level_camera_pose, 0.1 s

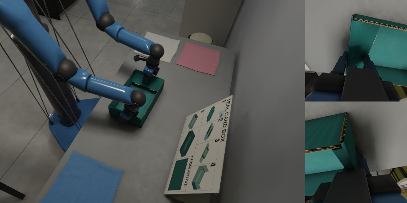R -96 911 565, -34 93 13, -39 -2 -92, 20. L 22 871 810, -17 98 8, -41 0 -91, 50. Base. Camera 934, 5 80 60, 100 -6 0
R476728391466593513461498408020 L505718452483598508459500409050 B500500500

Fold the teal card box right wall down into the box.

R475730392460591515461498408020 L506719452480598509459500409050
